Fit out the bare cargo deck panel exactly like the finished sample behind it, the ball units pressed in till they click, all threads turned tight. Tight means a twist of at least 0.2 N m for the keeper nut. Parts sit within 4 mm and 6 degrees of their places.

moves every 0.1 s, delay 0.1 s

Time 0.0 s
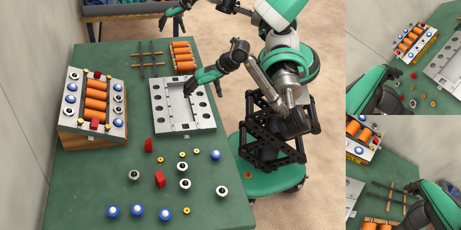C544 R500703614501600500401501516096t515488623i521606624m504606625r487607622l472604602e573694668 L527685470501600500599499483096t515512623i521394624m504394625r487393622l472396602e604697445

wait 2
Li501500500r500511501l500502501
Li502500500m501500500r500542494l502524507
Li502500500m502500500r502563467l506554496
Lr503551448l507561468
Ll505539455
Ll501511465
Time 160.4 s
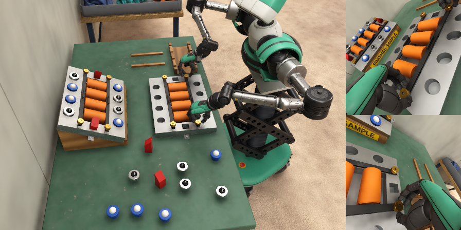C544 R519751585500600501409500541022t513528624i525568626m505563623r490543556l478542551e531686658 L529751502500600500591500458024t518471624i523431625m504433625r489457556l478458551e631694466

R500499498500482500500i499500499m501503501r500498506l501498505 L500499497500482500500
R499498496500465500500t502498501m501503502r500499504l501497505e507494528 L499499496500465499500e502501501
R499498498500455500500m501503501r500501505l501498505e511494539 L499499498500455500500
R500499500500453500500r500500505l500500503 L499499500500453501500
R501499501500459500500l500500502 L499499501500459501500m500502500
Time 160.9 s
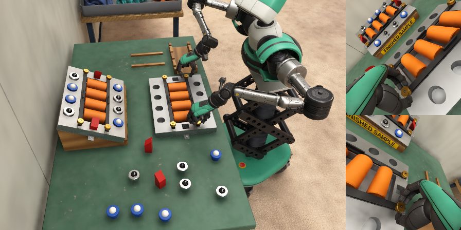C544 R518751584500600501400500502027t514526624i524568625m506567625r490541561l479539556e534685667 L529751500501600500600499496023t518471624i523432625m505434625r489457556l478458551e631695466

R501501501499469500500t500502500m500498500r500499503l500499502 L499500500500468501500t497501500i500501500m501500500r500503507l501502506
R500501500499482500500t500506500i500497500m500495500 L499501500500481500500t497497500i500504500m501499500r501503510l501503509
R500500500499492500500 L500500500500492500500m501498500
Rt500505500i500497501m500501500 Lt499502500i500504500
R501500500500500500500t500501500i500501501m500499500 Lt500498499i500501499m500501500
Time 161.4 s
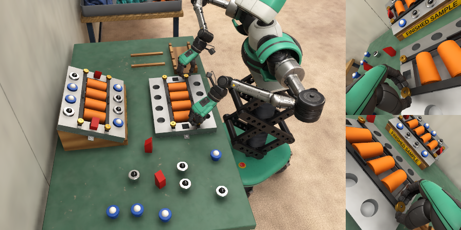C544 R518751584500600500410500457022t515529625i524566625m506565626r490540566l479539559e538687680 L529751501500600500591500542022t515471624i523435625m506433625r490460565l479461559e624697465

Rt501511497i499496499m500493498r500500499l500501499 Lt501485496i499507498m500507498r500500499l500500498
Rt502521492i498490496m499487495r500500497l501501498 Lt502475492i499511496m500511496r500500497l501500497
Rt502523491i498488496m499487494l501501497 Lt501481494i499510497m500508497
R500499500500501500500t502523491m499486494r500500497 Lt502479493i498511497m500509497r500500497l501499497
R500499500500510500500t502522492m500487495r500500497l500500498e496496491 L500500500500509500500i498511497r500500497
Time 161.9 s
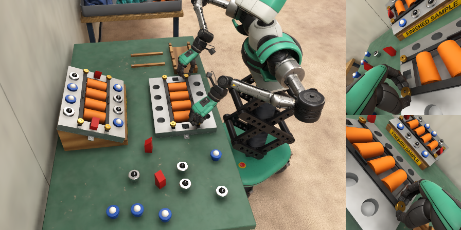C544 R518751584500600500410500457018t515532624i523566625m506565625r490540564l479540557e538687680 L529751501500600500591500542018t516469624i524436625m506435624r491460563l479461557e624697465

R499499500500522500500r500500497l500500498 L500500500499521500500l500500498
R499499501500529500500t503525490i498487496m500485494r500500497l500500498 L500500500499529500500r499500497l500500498
R500499501500531500500t505529488i498486496m499483493r500500497l500501498e490498473 L501500501500532500500t500476491i498513496m499509496l500500498
R500499502500531500500t508532486i498485495m499482492l500501498 L501500502500532500500t498473489i498515495m499510496r500499497l500499498
R500499502500532500500r500501498l500501498e492498470 L501500502500532500500t496471487i498517494m500511495l500499498
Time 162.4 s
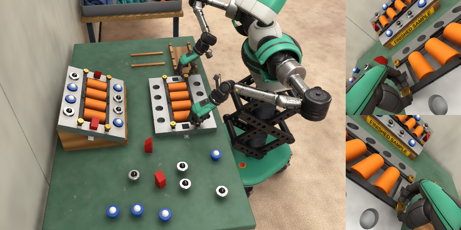C544 R518751584500600500400500491017t510533624i524564625m506564625r490540559l479540554e535686671 L529751500500600500600500508017t521468624i523436625m506437624r490460559l479460554e630695466

R500500503500532500500t512531486r500501498l500501498 L501500502500531500500m501512495r500499498
R500499502500531500500e495497472 L501500502500531500500t494473488r499499499l500499499e499505499
R501499501500521500500t513531486m500486493r500501499l500501499 L501500502500522500500m501512494l500499499
R500499499500510500500t513529487i496484494m500490495 L501499500500511500500t493474488i498512495m500515493r500499499
Rt512528488m500493497r499501499 Li498507497r500498499
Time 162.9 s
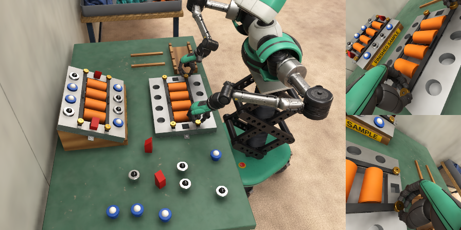C544 R519751585500600500408500540012t510535623i525565625m506558623r490541557l478542551e532685658 L529751502500600500591500459012t520466623i523442624m506435625r490459557l478459551e631695466

Rt512526489m500496499r499501499
Rt511522491i496485495m500497499 Lt496479491i499505498m500514494
Rt505510497i499494498m500499499 Lt497491497i500502499m500506498r500501500
Rt500500499i501500500m500500499r501499501 Lt500501500i501500500m500500501
Rt500499500i501501500m500501500 Lt500501500i500499500m500499500
Rt500499500i500502500m500502500 Lt500502500i500499500m500499500
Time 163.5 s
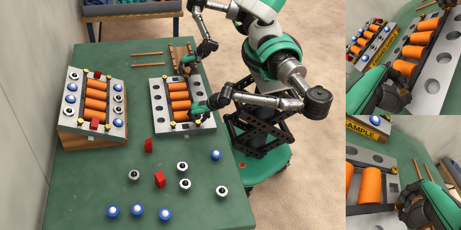C544 R519751585500600500409500542014t510533623i525566625m506557622r490542556l478542551e532685657 L529751502500600500590501457015t520466623i524441623m506433626r490458556l478458551e631695466

Rt501499500i500502500m500503500 Lt499502500i500498500m500498499
Rt501497500i500504500m500505500
Ri500502500m500504500
Rt502498500i500499500m500503500
Rt501499500 Li499500499m500502500
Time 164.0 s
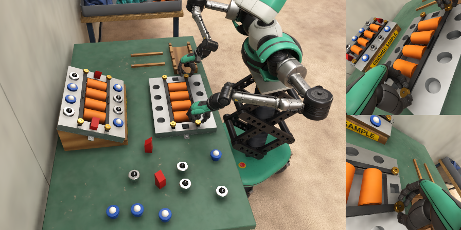C544 R518751585500600500409500542022t510529623i525570625m505562623r491541557l478542551e531685657 L529751501500600500590500457019t520469623i524438624m506431625r490458556l478458551e631695466

R500500500500498500500i500498500 L500500499500498500500
R500499499500485500500m500499500e503494511 L499500498500485500500
R499498497500467500500 L499499497500467499500
R500498497500456500500t500499500m500500501r500500501l500499501 L500498498500456500500i499503500m500501500
R501499499500453500500e513499543 L500498499500453500500
